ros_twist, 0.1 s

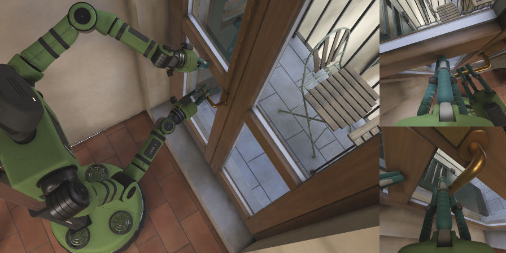R 678 -3 1076, 97 24 -3, 21 -89 -40, 24. L 700 56 1171, 75 -12 -65, 6 -96 26, 3. Camera 235 -517 2384, 22 29 -93, 86 -50 4

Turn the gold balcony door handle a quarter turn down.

right_twist: {linear: {x: -0.004, y: -0.032, z: -0.079}, angular: {x: -1.06, y: -0.01, z: 0.00}}
right_gripper: {position: 0.000}
left_twist: {linear: {x: 0.000, y: 0.000, z: 0.000}, angular: {x: 0.00, y: 0.00, z: 0.00}}
left_gripper: {position: 0.007}
